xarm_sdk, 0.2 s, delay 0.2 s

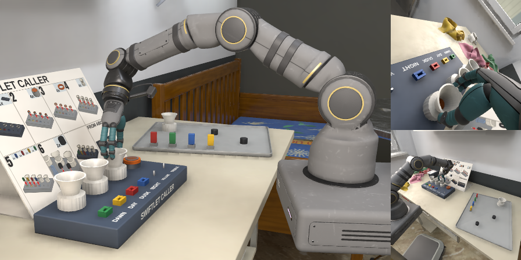R 553 -81 107, 0 0 -100, 12 99 0, 52, tips 13 7 105, 20 72 105, 5 72 105. Base. Camera 314 853 395, 5 -97 -24, -100 -6 1
arm.set_servo_cartesian([553.1, -81.1, 107.0, -179.8, -0.1, 173.0])
arm.set_gripper_position(550)
arm.move_thumb(13.1, 6.9, 104.7)
arm.move_index(20.0, 71.8, 105.4)
arm.move_middle(5.0, 71.6, 105.1)
base.move(0.0, 0.0, 0.0)

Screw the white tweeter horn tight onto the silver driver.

arm.set_servo_cartesian([553.0, -80.6, 107.5, -179.8, -0.1, 127.1])
arm.set_gripper_position(392)
arm.move_thumb(13.3, 17.5, 103.6)
arm.move_index(19.9, 65.1, 105.3)
arm.move_middle(5.0, 65.9, 104.3)
base.move(0.1, 0.0, 0.0)
